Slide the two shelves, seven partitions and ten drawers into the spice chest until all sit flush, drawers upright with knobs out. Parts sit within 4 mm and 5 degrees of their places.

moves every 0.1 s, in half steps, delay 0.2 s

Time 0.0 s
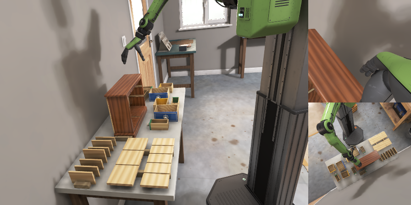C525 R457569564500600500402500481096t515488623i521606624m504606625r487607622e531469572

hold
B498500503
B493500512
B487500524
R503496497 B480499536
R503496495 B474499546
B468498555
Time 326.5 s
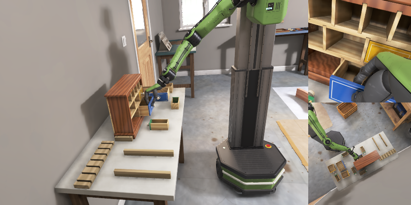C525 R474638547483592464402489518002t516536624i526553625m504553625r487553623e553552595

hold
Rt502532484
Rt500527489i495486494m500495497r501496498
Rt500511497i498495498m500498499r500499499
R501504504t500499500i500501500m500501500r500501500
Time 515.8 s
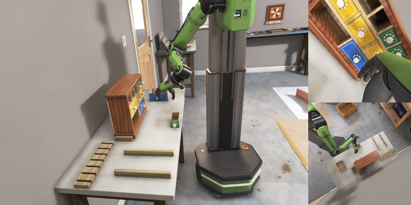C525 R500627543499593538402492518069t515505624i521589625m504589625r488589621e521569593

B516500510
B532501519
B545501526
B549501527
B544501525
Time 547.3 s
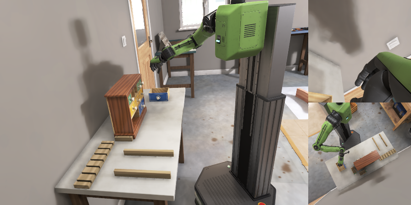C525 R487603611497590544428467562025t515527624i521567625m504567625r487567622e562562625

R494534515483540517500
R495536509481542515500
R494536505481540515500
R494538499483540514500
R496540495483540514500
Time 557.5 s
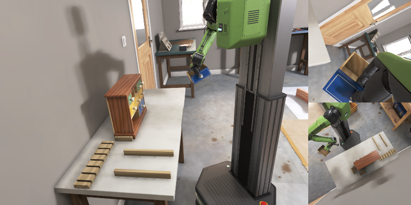C525 R562620619538586534465479592002t516538624i521555626m505554625r488554621e594542626

B489499561
B487499566
R497498500 B486499571
B486499575
B485499579
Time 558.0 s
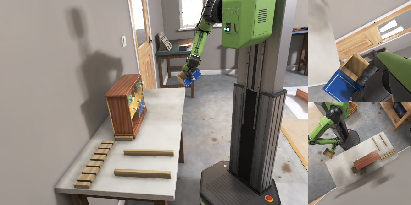C525 R545620610529586541446479582002t516538624i521555626m505554625r488554621e576542623

B484499580
B484499581
B485499581
B485499580
B485499577
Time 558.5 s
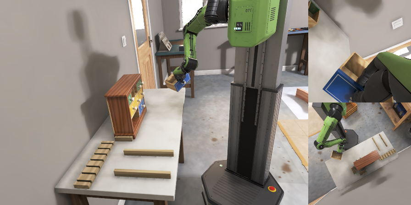C525 R527620592516586548424479562002t516538624i521555626m505554625r488554621e552542614

B486499572
B487499567
B488499562
B490499555
B491499547
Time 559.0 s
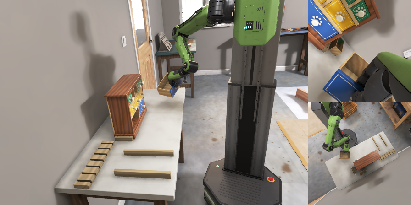C525 R515620571502586551410479539002t516538624i521555626m505554625r488554621e533542599

R500498500 B493499538
R501498502 B494499529
B496499520
B498499510
R501498502
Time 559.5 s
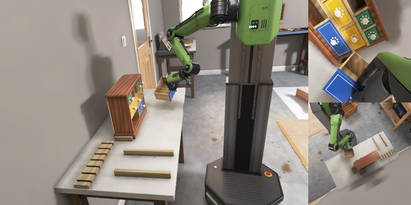C525 R511620559494586550405479525002t516538624i521555626m505554625r488554621e524542588

hold
hold
hold
R496506485496498498500 B500500500
R491514466490496498500
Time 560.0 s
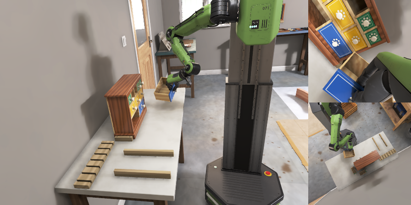C525 R511620558494586550405479524002t516538624i521555626m505554625r488554621e523542587

R484520448486494498500
R481522438483494498500
R481522431482492497500
R479520429479490496500
R478518428479490496500
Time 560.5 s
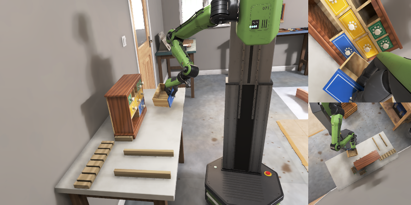C525 R507625546495592540404485522002t516538624i521555626m505554625r488554621e523546584

R478514425480490498500
R478510425480490498500
R477506424479490499500
R477502424479490499500
R478500425480490501500
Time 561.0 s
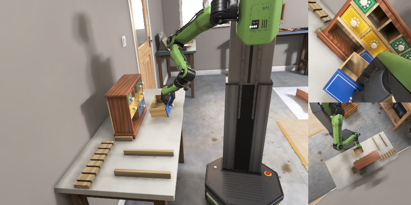C525 R501630525495598521402491515002t516538624i521555626m505554625r488554621e523553579

R475498428482490499500
R473498432483490501500
R467502452487492503500
R463508476493496503500
R467508493
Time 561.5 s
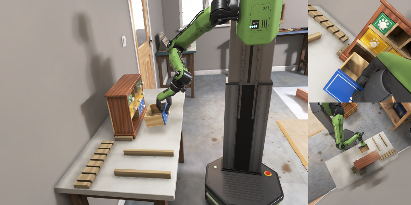C525 R494631505494600504400494508002t516538624i521555626m505554625r488554621e522559573

R474506500498500504500
R484502503
hold
hold
hold
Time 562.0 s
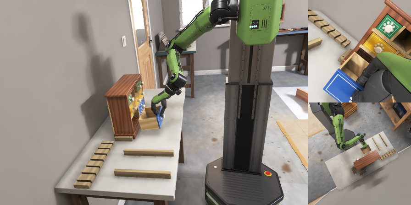C525 R487634504492600501401492507002t516538624i521555626m505554625r488554621e520559570

R491498505
R482500509501498504500
R478500510
R478500508501500504500
R478498508501500504500
